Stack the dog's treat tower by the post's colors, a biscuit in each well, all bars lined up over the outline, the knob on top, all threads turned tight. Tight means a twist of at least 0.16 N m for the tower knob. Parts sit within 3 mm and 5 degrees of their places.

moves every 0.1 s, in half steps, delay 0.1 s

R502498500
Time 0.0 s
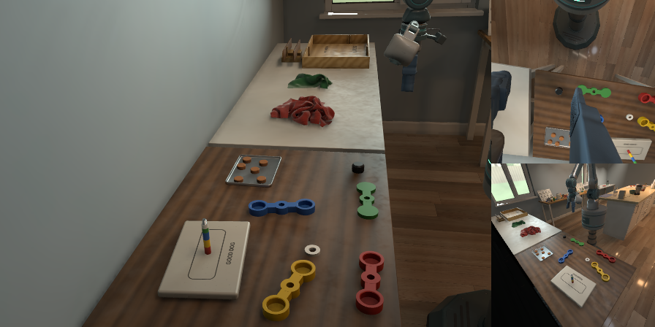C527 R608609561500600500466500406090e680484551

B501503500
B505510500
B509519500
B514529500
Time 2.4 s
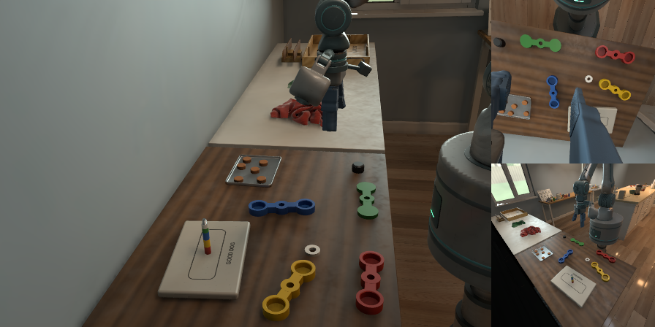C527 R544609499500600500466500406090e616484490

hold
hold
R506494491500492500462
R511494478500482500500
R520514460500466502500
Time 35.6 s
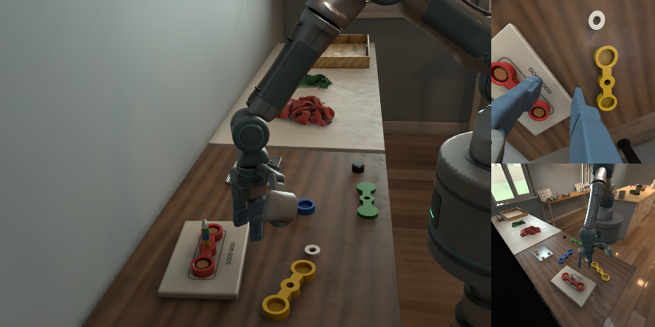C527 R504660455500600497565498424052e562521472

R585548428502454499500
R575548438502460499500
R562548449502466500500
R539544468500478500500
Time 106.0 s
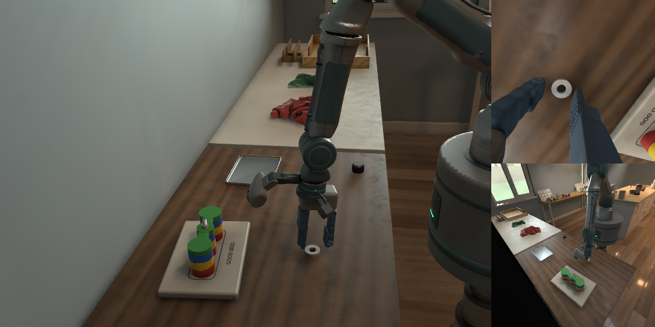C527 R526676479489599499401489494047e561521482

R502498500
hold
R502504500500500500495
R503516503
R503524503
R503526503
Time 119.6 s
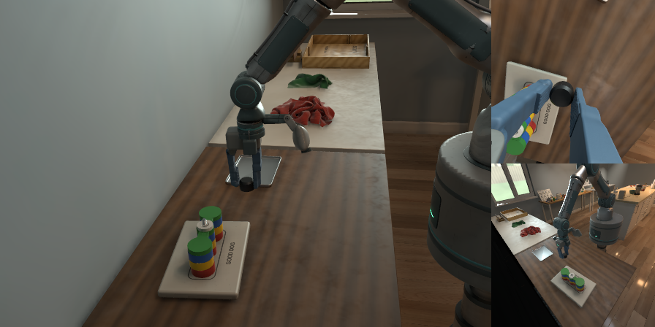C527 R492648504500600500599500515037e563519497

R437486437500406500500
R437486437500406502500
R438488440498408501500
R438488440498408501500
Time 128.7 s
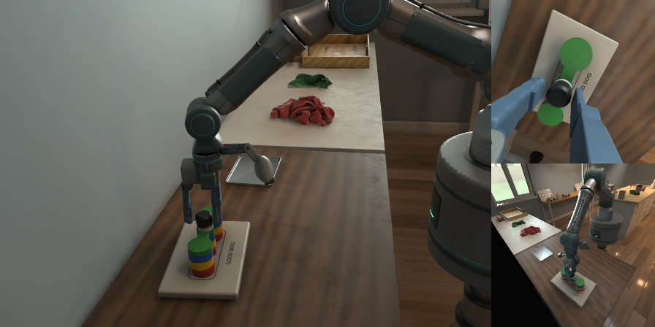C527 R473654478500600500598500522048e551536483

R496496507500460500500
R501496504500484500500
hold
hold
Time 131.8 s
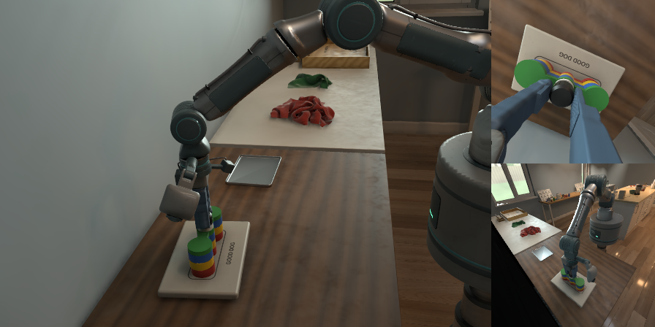C527 R466654472501600499480500402036e549542480

R489496510501612502500
R491496512504612501500
R492496515504610501500
R496496516502610500500
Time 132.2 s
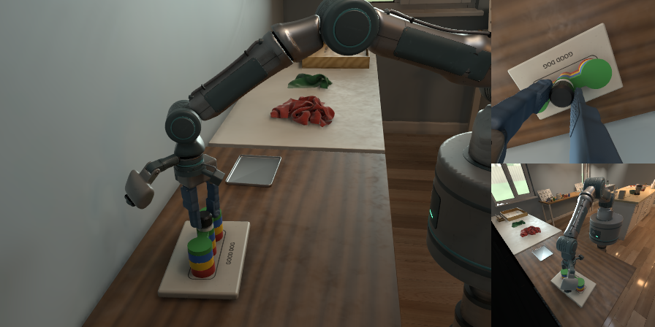C527 R463654474500600499415500448036e547545481

R500496516502610500500
R502496517502610500500
R506496516502610499500
R508496516502610499500
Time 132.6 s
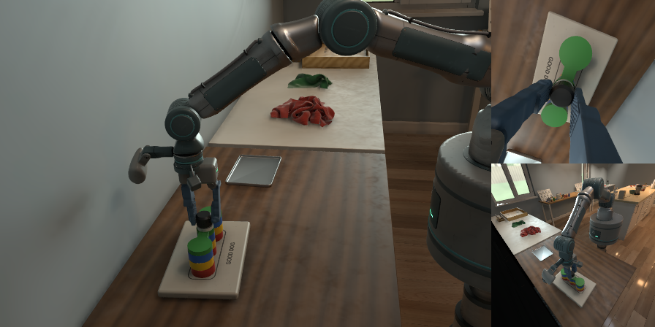C527 R463654478500600499403500526036e547545483

R511496515502610499500
R514496512500610498500
R514496510500600500500
R513496505500578500500
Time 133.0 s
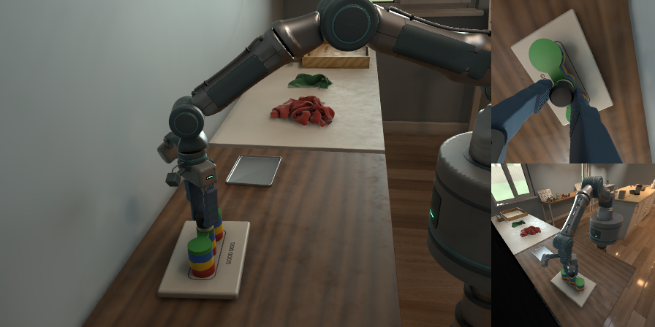C527 R465654481500600500456500590036e548542484

R509496504500550498500
R504496501500522500500
R502496500500506500500
hold
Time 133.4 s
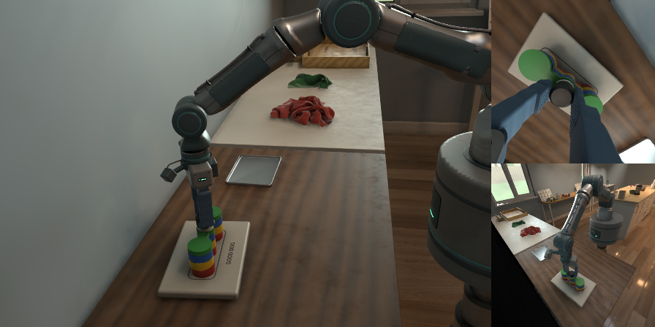C527 R466654481500600500471500596036e549542484

hold
R502496500500500500512
hold
hold
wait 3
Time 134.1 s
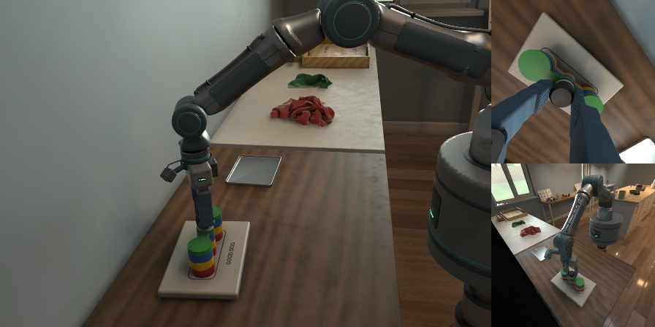C527 R466654481500600500471500596041e549542484

hold
hold
R500496502500492500500
R497496503500482500500
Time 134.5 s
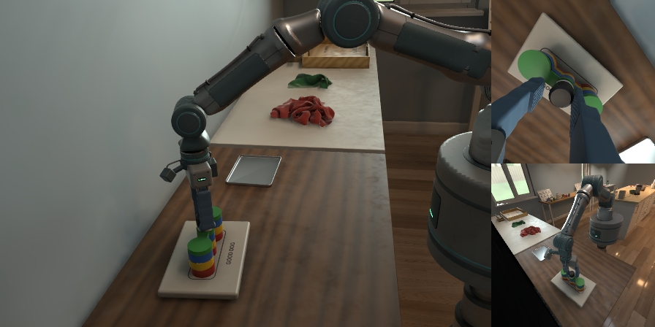C527 R465654481500600500467500594048e548542484

R493496502500456500500
R488496497500420500500
R488498491498396500500
R489498485498390500500
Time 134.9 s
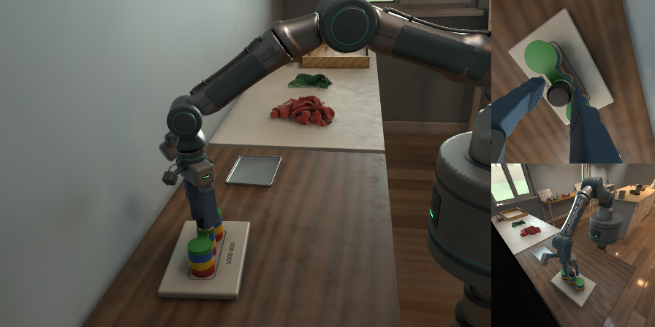C527 R463654480501600500420501560048e547545484

R494496482500388502500
R496496481500388502500
R501496480498388501500
R505498481498388500500
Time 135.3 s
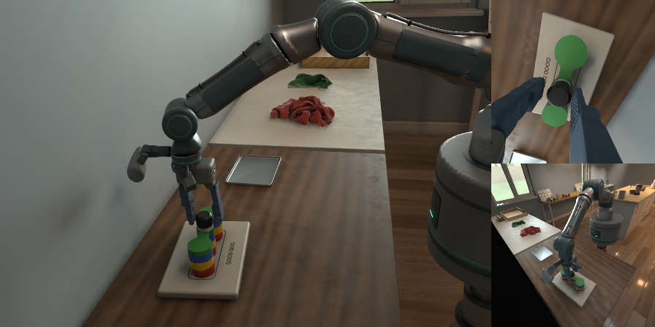C527 R462654476500600500400500492048e547547482

R511498482500390500500
R514498483500390500500
R518496486498388500500
R521496489498388500500
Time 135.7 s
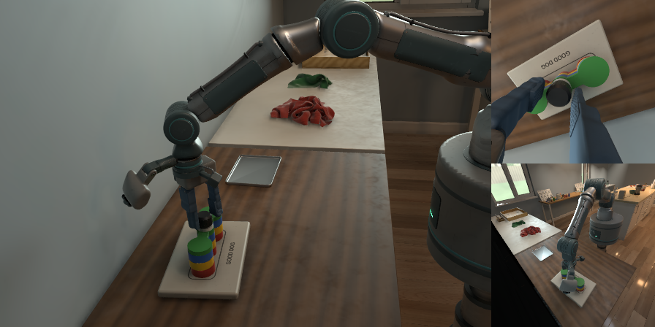C527 R464654472500600501438501421048e548545479

R520496493498388500500
R524496495500388500500
R524496502500390500500
R523496506500390500500
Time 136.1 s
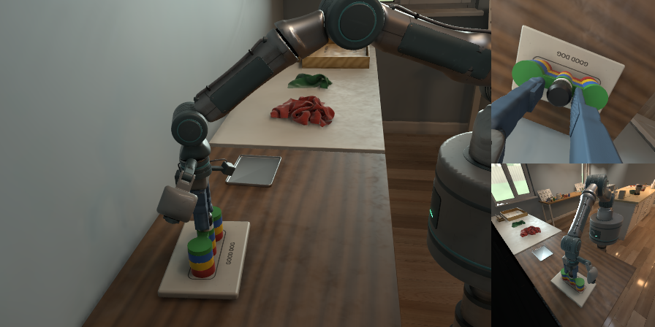C527 R468654471499600501516501401048e550540479

R522498510499388498500
R520496513499388498500
R517496516500388498500
R514496520500388500500
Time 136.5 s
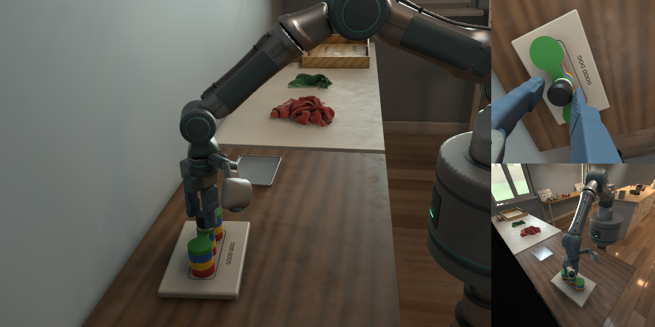C527 R472654474500600500583500444048e551537480

R509496521500388500500
R506496524500390500500
R502498519500404500500
R499498512500430500500
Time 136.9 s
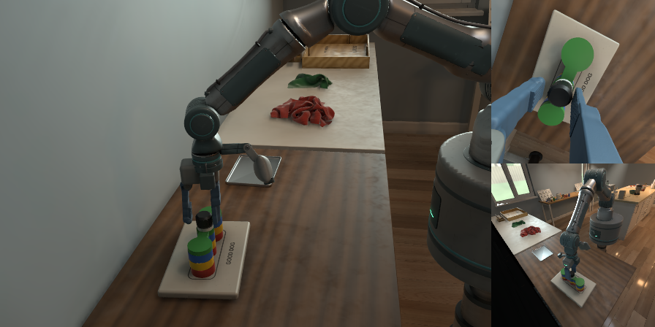C527 R472654478499600500597501525048e552536482

R499498506500460500500
R499496504500484500500
R501496502
hold
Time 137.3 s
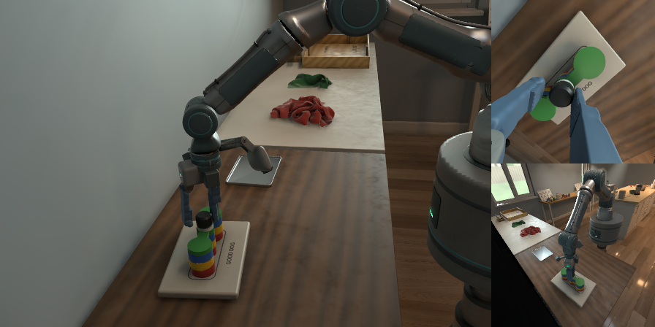C527 R472654479500600500593500537048e551536483

hold
R504496501502500500477
hold
hold
R502498500
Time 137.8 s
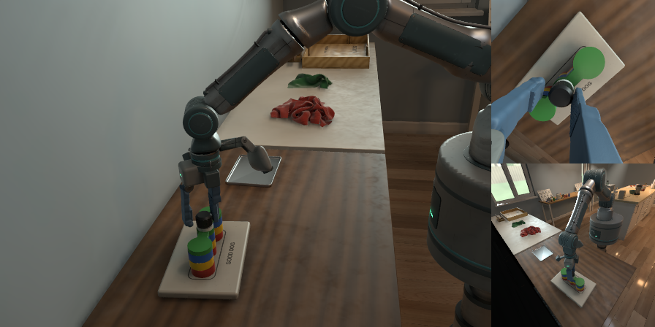C527 R472654478500600500593500537037e551536483

hold
hold
R504498499498514500500
R505498495500536500500
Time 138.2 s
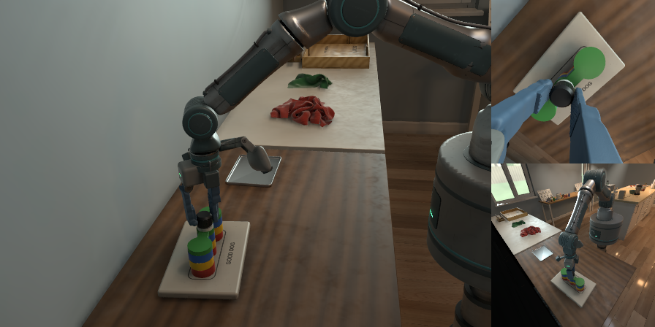C527 R472654478500600500595500530037e551536483

R504498491500564500500
R503498486500590500500
R500498484500606500500
R498498483498612501500
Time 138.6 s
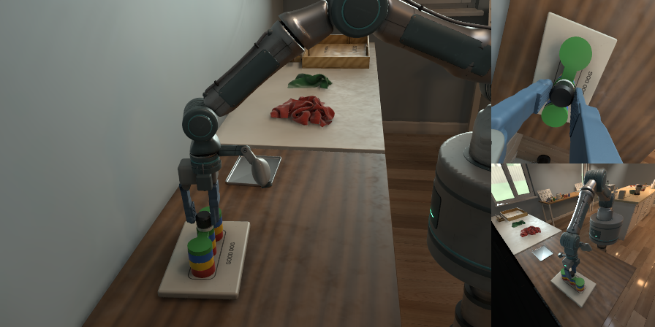C527 R472654476500600501596500474037e551537481

R493498486498614501500
R491498487500614502500
R490498491500614502500
R487498493500614502500
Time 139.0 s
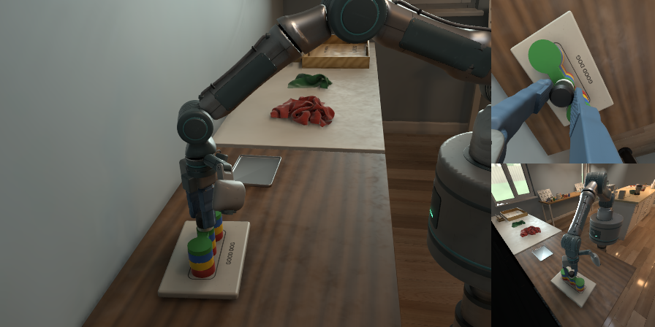C527 R469654473501600501545500411037e550539479

R486498497500614502500
R485498501501614502500
R486498505501614502500
R488498507501614502500
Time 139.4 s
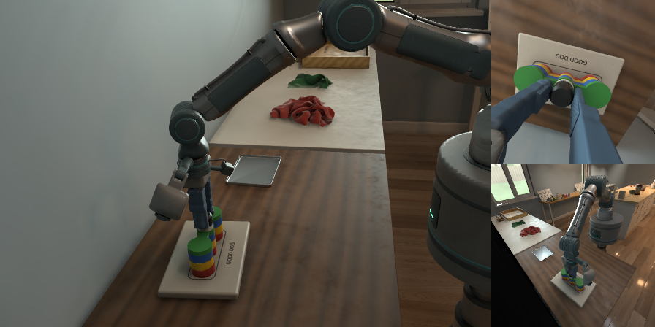C527 R465654473501600499454500411037e548543480

R489498512501614502500
R492498515503614503500
R496498517504614501500
R500498518502614500500
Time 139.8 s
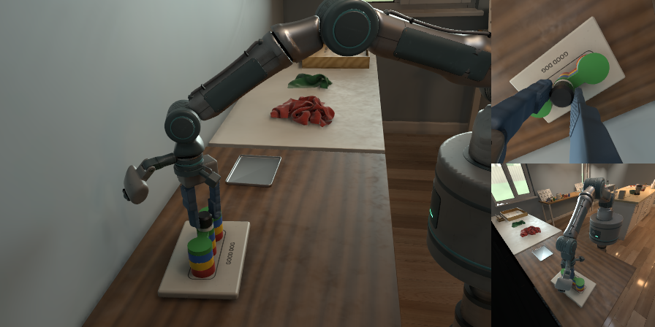C527 R463654475500600500406500465036e547545481

R504498517502614500500
R506498518502614500500
R510498517500614500500
R513498515500614500500
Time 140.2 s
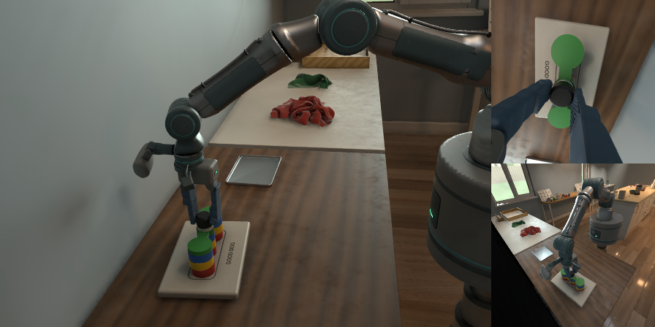C527 R463654479500600499417500555036e548544483

R514498512502600499500
R512498509502578499500
R511498505500550500500
R508498502500522500500
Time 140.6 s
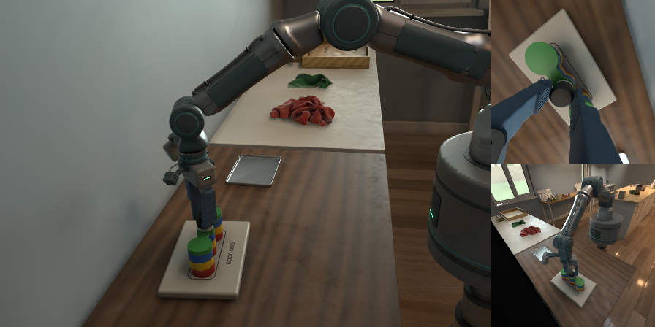C527 R465654481500600500452500588037e548542484

hold
R504498501500500500500
hold
R504498501500500500512
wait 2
